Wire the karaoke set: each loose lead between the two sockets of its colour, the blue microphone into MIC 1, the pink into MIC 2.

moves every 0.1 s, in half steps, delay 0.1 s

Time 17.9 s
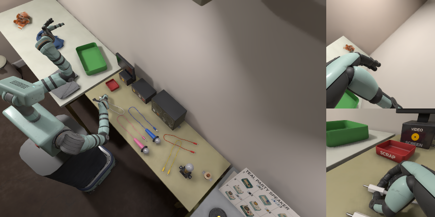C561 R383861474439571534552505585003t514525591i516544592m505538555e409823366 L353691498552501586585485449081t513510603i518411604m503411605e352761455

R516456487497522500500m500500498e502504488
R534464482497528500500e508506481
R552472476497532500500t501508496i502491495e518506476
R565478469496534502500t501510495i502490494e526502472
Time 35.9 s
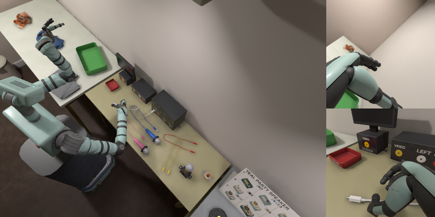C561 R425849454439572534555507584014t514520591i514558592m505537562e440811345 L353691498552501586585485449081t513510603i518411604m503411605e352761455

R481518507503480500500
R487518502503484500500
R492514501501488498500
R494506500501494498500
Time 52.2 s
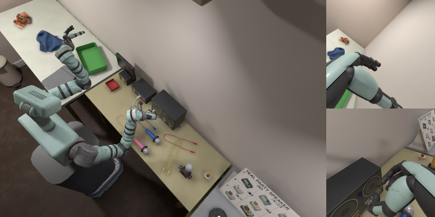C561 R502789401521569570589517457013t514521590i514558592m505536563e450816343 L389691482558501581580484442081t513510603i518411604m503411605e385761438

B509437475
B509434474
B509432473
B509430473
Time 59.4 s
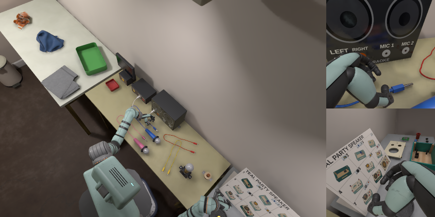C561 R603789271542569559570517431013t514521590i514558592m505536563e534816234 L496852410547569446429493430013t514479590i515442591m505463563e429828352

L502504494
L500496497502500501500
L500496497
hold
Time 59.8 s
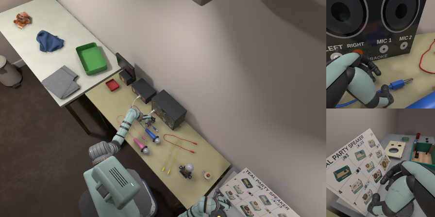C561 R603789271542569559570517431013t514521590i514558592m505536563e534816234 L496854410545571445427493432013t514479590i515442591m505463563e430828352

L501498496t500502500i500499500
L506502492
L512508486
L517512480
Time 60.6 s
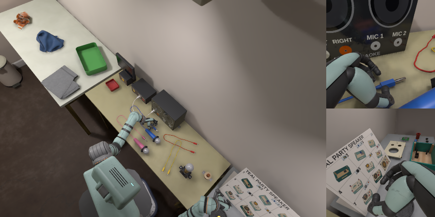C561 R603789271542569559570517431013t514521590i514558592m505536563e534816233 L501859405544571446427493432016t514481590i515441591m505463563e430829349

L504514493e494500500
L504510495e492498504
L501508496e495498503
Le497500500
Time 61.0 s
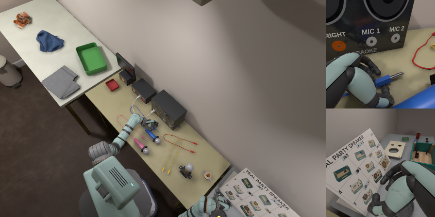C561 R602789271542569559570517431013t514521590i514558592m505536563e534816233 L503863403545571446427493432015t514481590i515442591m505463562e429829349

Li499499501
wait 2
Li498499502
L498502496499500502500t500497500i499501502
Lt501495500i500504501
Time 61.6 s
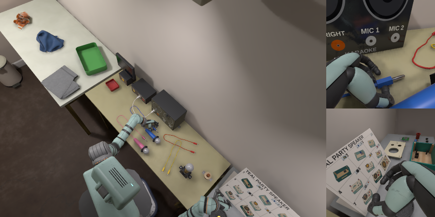C561 R603789271542569559570517431013t514521590i514558592m505536563e534816233 L503862403545571446428494431015t514481590i514441591m505463563e429829349

hold
Li500504501
Lt499502500i500504501
L497502497t499503500i500504501
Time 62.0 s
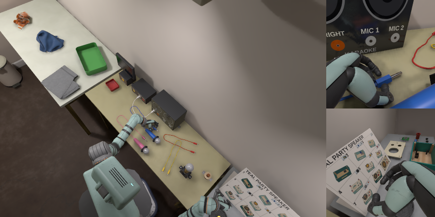C561 R603789271542569559570517431013t514521590i514558592m505536563e534816233 L503862403545571446428494431010t515477591i515444591m505463563e429829349

Li500504501
Li500505501
hold
Li500505500
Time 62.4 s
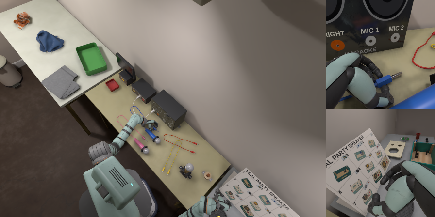C561 R603789271542569559570517431013t514521590i514558592m505536563e534816233 L503863403545571446428493431011t514479591i515449591m505463563e429829349

Li500505500
Li501505500
Li500500501
Lt500496499i500501499m500500499
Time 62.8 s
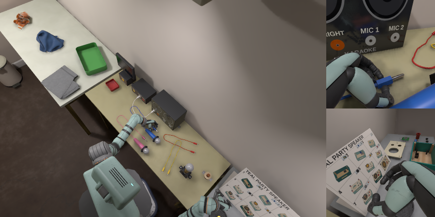C561 R603789271542569559570517431013t514521590i514558592m505536563e534816233 L503863403545571446428493431009t514480591i516454591m505463563e429829349

Lt501492497i501504497m500500497
Lt501490497i501506496
Lt500493497
Lt500492497i501508496m500500497
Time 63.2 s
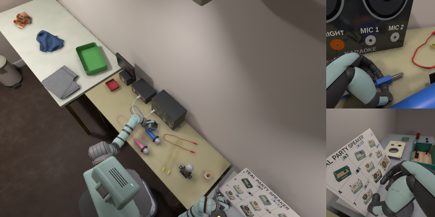C561 R603789271542569559570517431013t514521590i514558592m505536563e534816233 L503863403545571446428493431005t515476591i516454591m505463561e429829349

hold
hold
L498490499500498500500t500489494i502512493m500500497
L498480499500496500500t501486493i503514492
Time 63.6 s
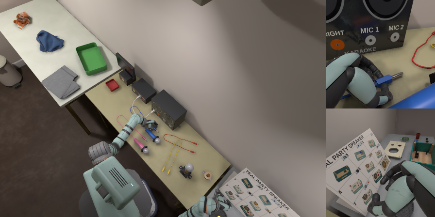C561 R603789271542569559570517431013t514521590i514558592m505536563e534816233 L503863403545571446428493431005t515476591i516454591m505462559e429829349

L498476499499488502500t501487493
L497476500499482502500t502490495i502512494m500500498
L497476497499476502500t502492496i502510495m500500498e487506481
L497478497497470503500t501494497i502508496m500500498e476504482
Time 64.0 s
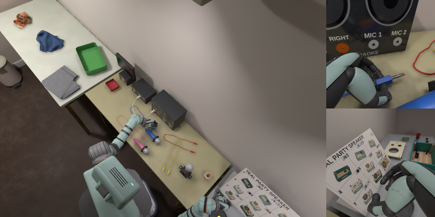C561 R603789271542569559570517431013t514521590i514558592m505536563e534816234 L503859403548571449434492426004t514475591i516454592m505462556e427830346

L497476497497466503500t501493496i502509495m500500498e470502485
L497476497497464503500t501491495i502511494m500500498e469502487
L498476496496464502500t501489494i500512492e473502488
L500476497496464502500t502488493i500513491e479500490
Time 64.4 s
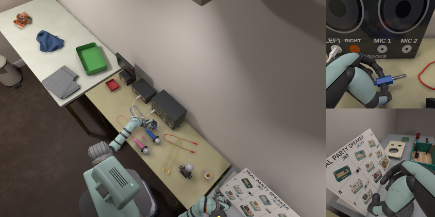C561 R603789271542569559570517431013t514521590i514558592m505536563e534816233 L503854403558572461455489411004t514475591i518454592m505462554e421830342

L501476498496464502500t503486492i502515490e486500491
L500478497496462502500t503485491i502516489e494502492
L501478498496462502500t503487493i502514491e501502493
L504480498496464502500t502489494i502513492e510502495
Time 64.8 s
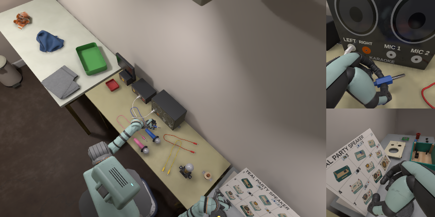C561 R603789271542569559570517431013t514521590i514558592m505536563e534816233 L503850403565572477482485403004t514475591i516454592m505462553e417831340

L506492500496464502500t502493496i501509495m500500499e512502495
L507504501494462500500e517502496
L507510501494462500500t502494496e518502497
L507514501497464500500e517502499
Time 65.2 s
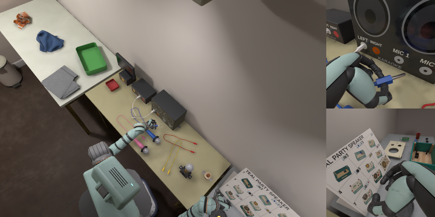C561 R603789271542569559570517431013t514521590i514558592m505536563e534816233 L505849404569572496514481403004t514475591i517454592m505462552e421831339

L507514504496464499500e521502502
L509512505496464499500e526500506
L510510506494462500500e531498510
L509508508494464500500e534498513
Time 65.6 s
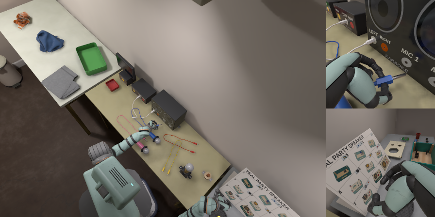C561 R603789271542569559570517431013t514521590i514558592m505536563e534816233 L507852406568572511537479409004t515475591i518454592m505462552e424831339

L511506509496466499500e535498511
L511504509497470497500e535498508
L508504506498474499500e534498500
L505504504497480500500e532498493
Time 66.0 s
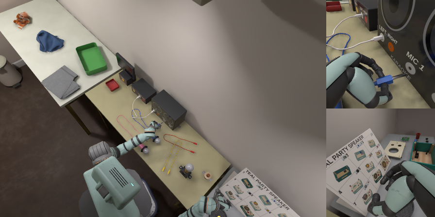C561 R603789271542569559570517431013t514521590i514558592m505536563e534816234 L509854409564572526558475423004t515475591i518454592m505462552e431831342

L503500503498486499500
L503498500500490500500
hold
L500498500500498500500
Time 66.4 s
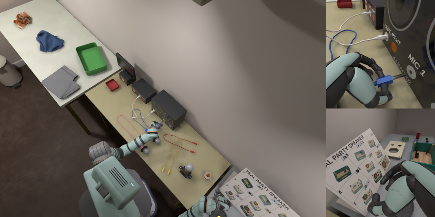C561 R603789271542569559570517431013t514521590i514558592m505536563e534816233 L510855410561572533567474431004t515475591i518454592m505462552e437831340

hold
hold
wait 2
L497496497
L497494497
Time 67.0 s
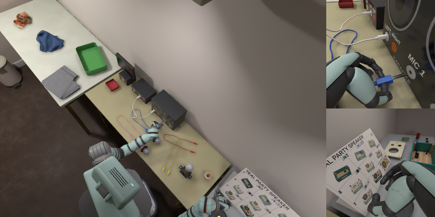C561 R603789271542569559570517431013t514521590i514558592m505536563e534816233 L510855410561572533568474431004t515475591i518454592m505462552e437831340

hold
hold
hold
Lt503493497m500500501
L499498502
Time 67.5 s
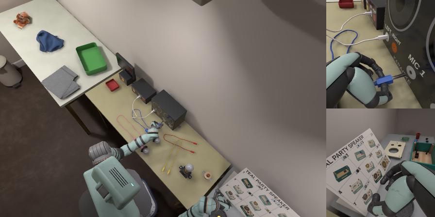C561 R603789271542569559570517431013t514521590i514558592m505536563e534816233 L510855410561572533568474431004t515475591i518454592m505462552e437831340

L503500505497494500500
L509502508496490502500
L510500506
L507498504500498500500
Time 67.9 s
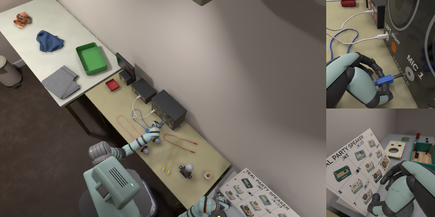C561 R603789271542569559570517431013t514521590i514558592m505536563e534816233 L512856411558574534571474435005t516475591i518454592m505462553e441830340

L503496503500498500500
L502496504
L502496504
L503494505
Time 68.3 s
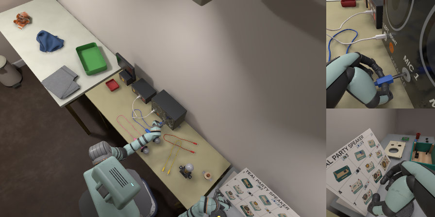C561 R603789271542569559570517431013t514521590i514558592m505536563e534816233 L513855412558574535572474435005t516475591i518454592m505462553e443830341

L506494508
L509494511t502491495i500511493
Lt502493496i500509494
Li500509495
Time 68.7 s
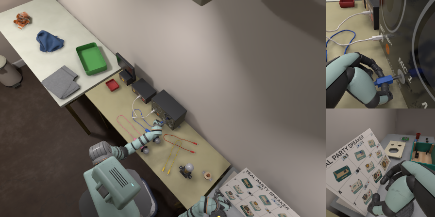C561 R603789271542569559570517431013t514521590i514558592m505536563e534816233 L515855414558574535572474435004t515475591i517454592m505462553e444829342

Lt502491495i501510494
Lt503490495i502511494
L499498502t503487493i503514491
L503498505t503485492i502516489
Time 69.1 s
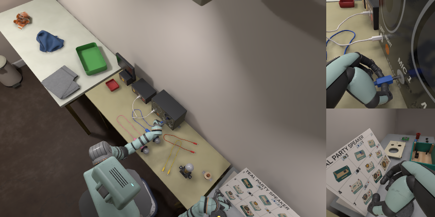C561 R603789270542569559570517431013t514521590i514558592m505536563e534816233 L515855414558574535572474435004t515475591i517454592m505462553e445829342

L509498511t503487493i502513491
L512498513t504485492i503515490
L512498513t504483490i504517488e510492519
L511498512t504481489i504518486
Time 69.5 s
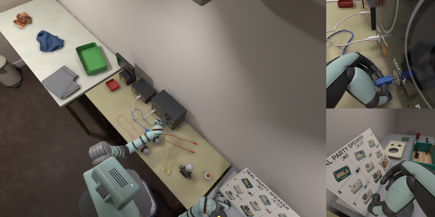C561 R603789270542569559570517431013t514521590i514558592m505536563e534816233 L516855415558574535572474435004t514475591i516454592m505462553e446828344

L509498511t505479487i505520484
L509498511
L511498512
L511498512i505520485
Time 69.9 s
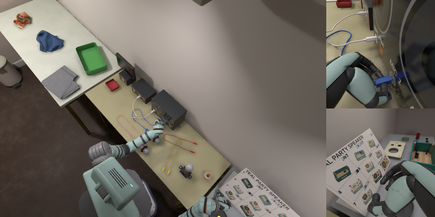C561 R602789270542569559570517431013t514521590i514558592m505536563e534816233 L518855417558574535572474435004t514475591i516454592m505462553e447827346

L509496511
L509496511
L512496510
L512498510t504480487i505520484
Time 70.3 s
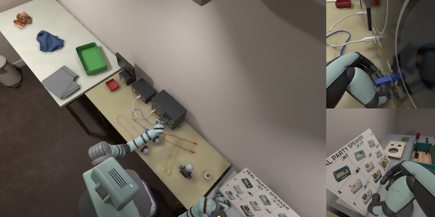C561 R602789270542568560570517431013t514521590i514558592m505536563e534816233 L518855417558574535572474435004t513474591i515454592m505462553e448826347

hold
hold
L503498505
L496498502
L493500499
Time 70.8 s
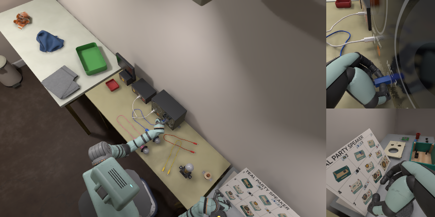C561 R602789270542569559570517431013t514521590i514558592m505536563e534816233 L519855417558573535572474435003t512474591i515453592m505462553e448826347

L493498496
L493498496
hold
hold
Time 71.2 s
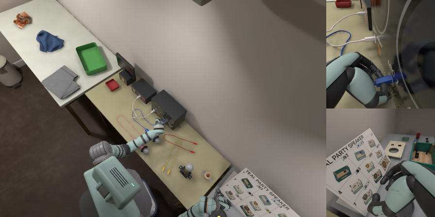C561 R603790271542569559570517431013t514521590i514558592m505536563e534816233 L518855417558573535571474435004t514474591i516454592m505462553e447827346

L499498502t502484490i504516489
L499498504t500494497i501506497
L499496504t500501500i500499500
L500494503t501502500
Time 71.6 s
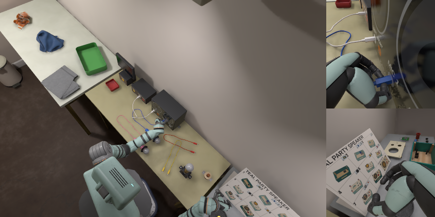C561 R603789270542569559570517431013t514521590i514558592m505536563e534816233 L518855417558574535572474435004t513475592i515454592m505462553e448827346

L499492502t501502500i500498500
L497488500t501503500i500498500
Lt500505499i499493499m500500501
Lt500507499i499490499m500501505
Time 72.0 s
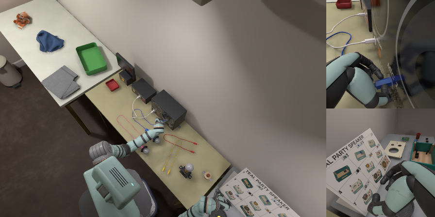C561 R603789271542569559570517431013t514521590i514558592m505536563e534816233 L518853418558574535572474435010t514478592i515450593m505462553e448827346

Lt500503499i499492499m500502506
Lt501499500m500501506
L498494499i500499500m500500505
L497486497t500497500
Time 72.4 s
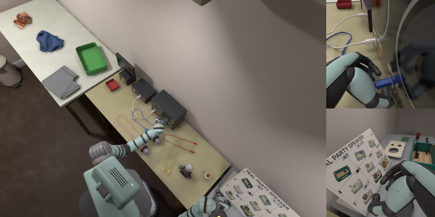C561 R603789271542569559570517431013t514521590i514558592m505536563e534816233 L518853417558574535572474435015t514481591i514442592m505464559e448827346

L494476495500502500500
L494464492502510501500m500500501
L489460491503516500500e478504508
L481464489504522501500
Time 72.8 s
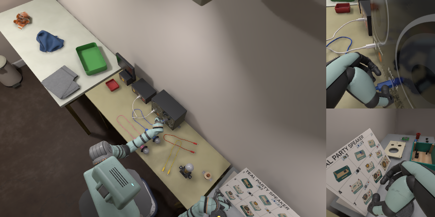C561 R603789271542569559570517431013t514521590i514558592m505536563e534816233 L517846416560573531567475431013t514479591i514442592m505464562e446828346

L472472484504528501500
L461482478504532501500
L454488474504536501500
L451494472504536501500e406500509
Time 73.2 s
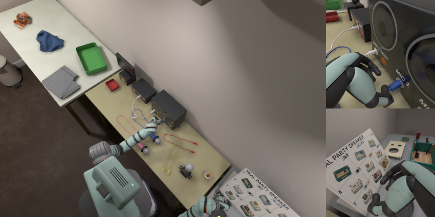C561 R603789271542569559570517431013t514521590i514558592m505536563e534816234 L510843412565573521552478417013t514479591i514442592m505464562e436829346

L448500472506536500500
L446502470506536500500
L446502470506536500500
L446504470504536498500
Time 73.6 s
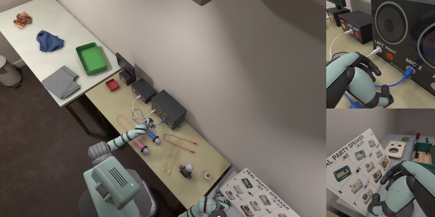C561 R603789271542569559570517431013t514521590i514558592m505536563e534816233 L498843404568573504524483404013t514479591i514442592m505464562e409827347

L445504469504536498500
L445504469504536498500e399448517
L446506470504536498500
L448506472504536498500
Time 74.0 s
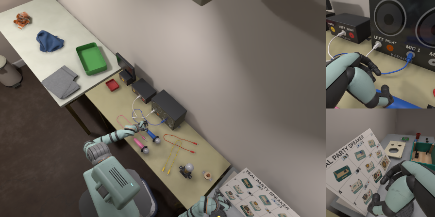C561 R603789271542569559570517431013t514521590i514558592m505536563e534816233 L487845398568573489500486401013t514479591i514442592m505464562e392820349

L449508470505536497500
L454510471505536497500
L458510472503536497500
L464512475503534497500
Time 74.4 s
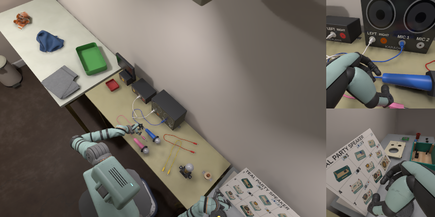C561 R602789271542569559570517431013t514521590i514558592m505536563e534816233 L476847391564572474472490404013t514479591i514442592m505464562e375805353

L474514481503528497500
L489518485501524496500
L501522490501520496500
L506518492501514498500
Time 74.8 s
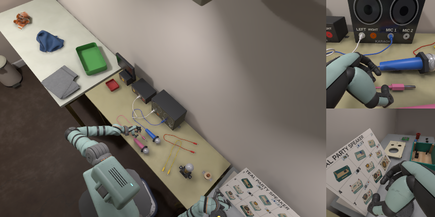C561 R602789271542569559570517431013t514521590i514558592m505536563e534816233 L472852387559571461451493413013t514479591i514442592m505464562e371790363

L505510494500508500500
L503502497500504500500
hold
hold
